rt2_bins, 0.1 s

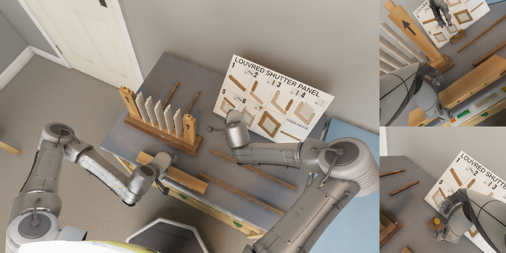R 642 -152 130, 0 9 -100, 100 -5 -1, 49, tips 13 18 134, 25 83 136, 7 84 135, -11 43 72. L 430 49 52, 0 0 -100, -98 20 0, 72, tips 11 -7 134, 26 -95 135, 7 -95 136, -11 -44 71. Base. Camera 185 -133 1100, 40 12 -91, 26 -97 -2

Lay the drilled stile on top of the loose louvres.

0 134 126 117 125 128 120 133 128 128 128 128 128 128 128 128 128 128 128 128 128 128 128 128 128 128 79 128 128 128 128 128 128 128 128 128 128 128 128 128 128 128
